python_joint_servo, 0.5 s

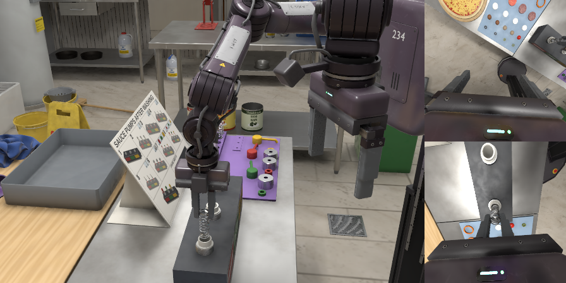R joints 97 1 -116 64 -69 17 91, 553 -1 1016, 0 0 -100, -90 44 0, 21. L joints -18 139 27 99 -81 45 123, 456 345 1296, 0 0 -100, 0 -100 0, 110. Torso joints 860. Base. Camera 774 817 1601, -26 -86 -44, -96 29 -2
right.servo_j([1.696, 0.017, -2.028, 1.121, -1.209, 0.303, 1.587])
right.gripper.move(0.021)
left.servo_j([-0.319, 2.432, 0.477, 1.729, -1.414, 0.791, 2.149])
left.gripper.move(0.110)
torso.move(0.860)
base.move(0.000, 0.000, 0.000)

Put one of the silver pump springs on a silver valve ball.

right.servo_j([1.608, -0.010, -2.061, 1.054, -1.155, 0.264, 1.568])
right.gripper.move(0.011)
